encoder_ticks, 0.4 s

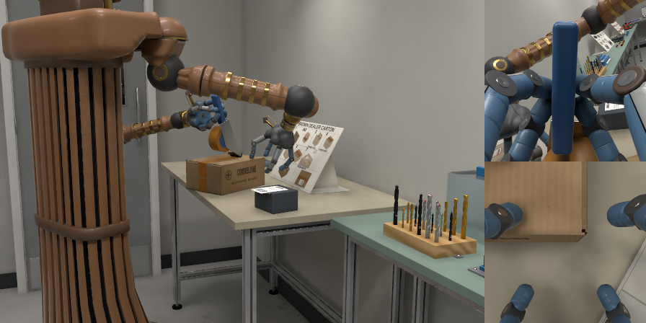R joints 59 78 -96 99 104 -67 79, 670 -202 112, -3 53 -85, 71 -59 -39, 120, tips 0 -70 179, 69 0 179, 0 70 179, -69 0 179. L joints 62 51 -97 122 140 -37 36, 502 -79 327, -9 -98 17, -89 15 43, 21, tips 0 23 178, 22 -5 177, 10 -18 175, -16 7 174. Torso joints 370. Base. Camera -1056 -1582 467, 74 65 -16, 66 -75 0
2716,2937,953,3175,3232,1285,2949,120,0,-70,179,69,0,179,0,70,179,-69,0,179,2748,2628,941,3431,3645,1631,2458,21,0,23,178,22,-5,177,10,-18,175,-16,7,174,370,0,0,2048

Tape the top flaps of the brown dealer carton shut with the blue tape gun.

2715,2938,950,3181,3219,1290,2956,100,0,-59,178,69,0,179,0,70,179,-69,0,179,2744,2623,949,3416,3644,1624,2455,7,0,3,167,-3,0,162,0,2,162,1,0,163,369,0,0,2048
